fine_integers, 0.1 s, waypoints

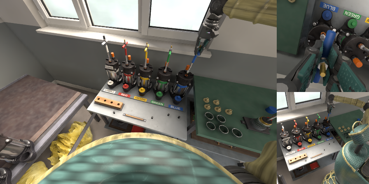R 762 -371 494, -1 0 -100, 26 97 0, 12. Base. Camera 127 1 821, 64 2 -77, 3 -100 0
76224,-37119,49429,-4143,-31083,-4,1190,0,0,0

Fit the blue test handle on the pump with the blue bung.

76096,-36951,48828,-4298,-31148,28,704,4,0,-2
